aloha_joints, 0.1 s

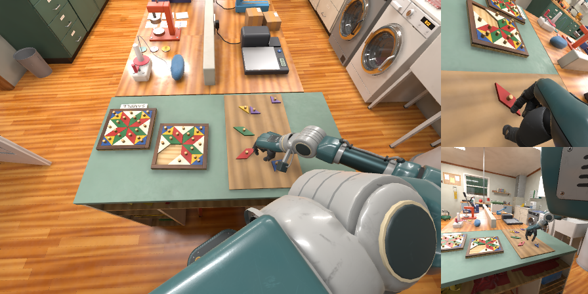R joints -60 56 26 124 55 -34 -4, 295 -341 68, 0 0 -100, 95 31 0, 12, tips 15 28 125, 15 66 126, 7 44 74, -10 40 66, -22 39 59. Torso joints 850. Base. Head -32 60. Camera 106 -41 695, 42 -26 -87, -52 -85 0
[-1.041, 0.971, 0.450, 2.165, 0.964, -0.585, -0.067, 0.13, 0.015, 0.028, 0.125, 0.015, 0.066, 0.126, 0.007, 0.044, 0.074, -0.010, 0.040, 0.066, -0.022, 0.039, 0.059, 0.850, 0.000, 0.000, 0.000, -0.551, 1.052]

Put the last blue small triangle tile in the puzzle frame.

[-1.137, 0.861, 0.581, 2.134, 1.139, -0.592, -0.306, 0.12, 0.015, 0.027, 0.125, 0.015, 0.066, 0.126, 0.007, 0.044, 0.074, -0.010, 0.041, 0.065, -0.021, 0.039, 0.059, 0.850, 0.000, 0.000, 0.000, -0.551, 1.052]
